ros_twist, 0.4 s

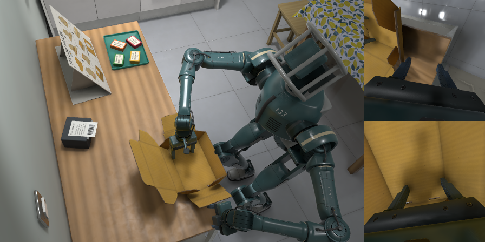R 480 -22 816, 0 14 -99, 100 3 0, 80. L 477 298 874, 20 -43 -88, 6 90 -42, 65. Base. Camera 795 597 2120, -24 -50 -83, -94 34 6

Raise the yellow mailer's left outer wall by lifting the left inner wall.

right_twist: {linear: {x: -0.004, y: 0.003, z: 0.156}, angular: {x: 0.00, y: 0.00, z: 0.00}}
right_gripper: {position: 0.080}
left_twist: {linear: {x: 0.001, y: 0.001, z: -0.002}, angular: {x: 0.00, y: 0.00, z: 0.00}}
left_gripper: {position: 0.065}
cmd_vel: {linear: {x: 0.000, y: 0.000}, angular: {z: 0.000}}
